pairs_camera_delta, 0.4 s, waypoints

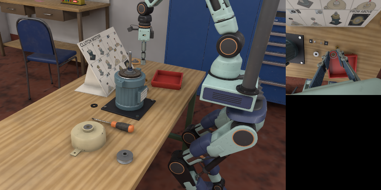R 3 -198 1386, -4 89 46, 3 -46 89, 28. Base. Camera 606, 4 -88 -46

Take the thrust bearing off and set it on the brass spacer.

position x=+2 y=+44 z=+45 rotation rx=+0.4 ry=-0.1 rz=+0.1 grip=-28 | base forward=+0 left=+0 turn_left=+0.0
